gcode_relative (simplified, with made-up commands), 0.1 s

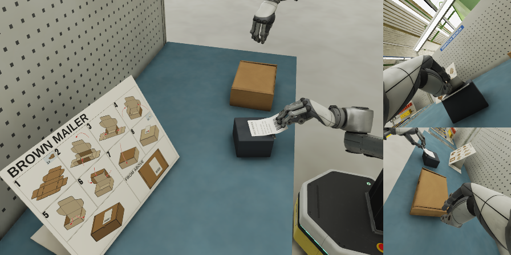R 607 -153 1023, 0 -1 -100, 42 91 -1, 11, tips 16 37 134, 25 64 135, 6 64 135, -11 65 131. L 489 312 953, 81 25 -53, -51 -15 -85, 0, tips 18 -47 133, 24 -59 135, 6 -58 135, -12 -56 130. Base. Camera 556 1108 1540, 22 -74 -63, -96 -28 0

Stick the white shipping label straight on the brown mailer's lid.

T1 G91 G1 X0.0 Y0.0 Z0.0 A0.0 B0.0 C0.0 S11.0
T2 G91 G1 X-7.0 Y-2.0 Z14.6
T2 M100 (thumb) 0.1 -0.2 -1.1
